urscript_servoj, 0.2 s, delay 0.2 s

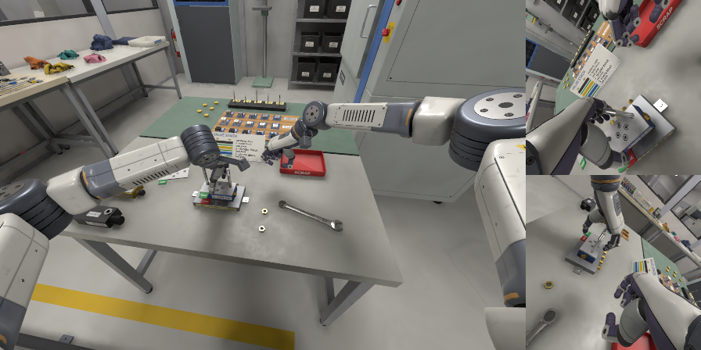R joints 104 27 -120 73 136 -42 -44, 644 -76 94, -1 0 -100, 36 93 0, 16, tips 17 25 107, 17 69 108, 6 44 74, -10 40 66, -22 39 60. L joints 76 34 -78 101 49 -84 45, 592 126 78, -5 25 -97, -96 27 11, 70, tips 15 -4 125, 21 -89 126, 4 -90 125, -12 -90 122, -27 -92 108. Torso joints 556. Base. Head -2 43. Camera 133 -3 533, 73 -3 -68, -4 -100 0
servoj([1.8130, 0.4630, -2.0905, 1.2733, 2.3699, -0.7312, -0.7655]) # right
rq_move(212) # right
set_thumb([0.017, 0.025, 0.107]) # right
set_index([0.017, 0.069, 0.108]) # right
set_middle([0.006, 0.044, 0.074]) # right
set_ring([-0.010, 0.040, 0.066]) # right
set_little([-0.022, 0.039, 0.060]) # right
servoj([1.3300, 0.5997, -1.3589, 1.7711, 0.8564, -1.4741, 0.7769]) # left
rq_move(69) # left
set_thumb([0.015, -0.004, 0.125]) # left
set_index([0.021, -0.089, 0.126]) # left
set_middle([0.004, -0.090, 0.125]) # left
set_ring([-0.012, -0.090, 0.122]) # left
set_little([-0.027, -0.092, 0.108]) # left
set_torso([0.556])
set_base([0.000, 0.000, 0.0000])
set_head([-0.0429, 0.7494])

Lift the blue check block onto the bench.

rq_move(211) # right
set_thumb([0.017, 0.025, 0.106]) # right
set_ring([-0.010, 0.041, 0.066]) # right
set_little([-0.021, 0.039, 0.060]) # right
servoj([1.2917, 0.5983, -1.3760, 1.7599, 0.8171, -1.4387, 0.7871]) # left
rq_move(70) # left
set_thumb([0.015, -0.007, 0.125]) # left
set_index([0.021, -0.090, 0.126]) # left
set_middle([0.004, -0.089, 0.125]) # left
set_ring([-0.012, -0.089, 0.122]) # left
set_little([-0.027, -0.091, 0.109]) # left
set_base([0.000, 0.000, -0.0001])
